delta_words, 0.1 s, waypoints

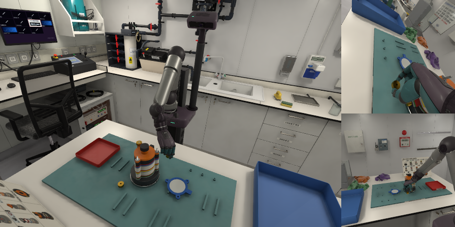R 24 592 649, 0 100 0, 50 0 -86, 10, tips 15 29 124, 15 65 125, 7 45 63, -10 43 56, -22 42 51. Base. Camera 661, 3 47 88, 100 -6 0

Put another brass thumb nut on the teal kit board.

R left 1 down 39 away 1 tipaway 0 close 9t501512497i502488497m500499501r500500500l501499500 B500500500
